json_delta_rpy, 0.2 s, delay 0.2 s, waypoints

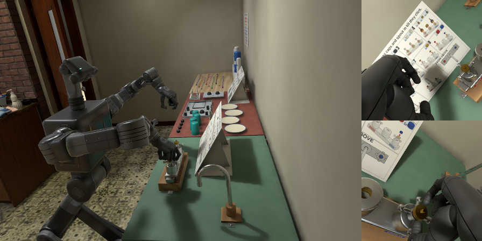R 378 46 133, 0 0 -100, 99 -12 0, 19, tips 19 23 107, 17 69 108, 6 45 64, -10 41 57, -22 41 52. L 338 339 293, 0 0 -100, -94 34 0, 19, tips 17 -23 107, 17 -71 108, 7 -43 74, -10 -40 66, -21 -39 60. Base. Camera 664 -969 747, -19 91 -36, 98 16 -11

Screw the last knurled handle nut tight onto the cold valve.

{"right": {"position": {"x": 1.5, "y": 1.0, "z": -0.4}, "rotation": {"roll": 0.1, "pitch": 0.1, "yaw": 49.6}, "thumb": {"thumb_x": -1.6, "thumb_y": -0.3, "thumb_z": -1.0}, "index": {"index_x": -0.4, "index_y": 2.0, "index_z": -0.1}, "middle": {"middle_x": 0.0, "middle_y": -1.4, "middle_z": 8.9}, "ring": {"ring_x": 0.0, "ring_y": -1.3, "ring_z": 6.9}, "little": {"little_x": 1.0, "little_y": -1.2, "little_z": 5.7}}, "left": {"position": {"x": 0.4, "y": -0.3, "z": -0.3}, "rotation": {"roll": 0.0, "pitch": -0.2, "yaw": 0.0}, "thumb": {"thumb_x": 0.0, "thumb_y": 0.2, "thumb_z": 0.1}, "index": {"index_x": 0.0, "index_y": -0.1, "index_z": 0.1}, "middle": {"middle_x": 0.0, "middle_y": 0.1, "middle_z": -0.6}, "ring": {"ring_x": -0.1, "ring_y": -0.2, "ring_z": -0.6}, "little": {"little_x": 0.3, "little_y": 0.0, "little_z": 0.1}}, "base": {"forward": -0.1, "left": -0.1, "turn_left": 0.0}}
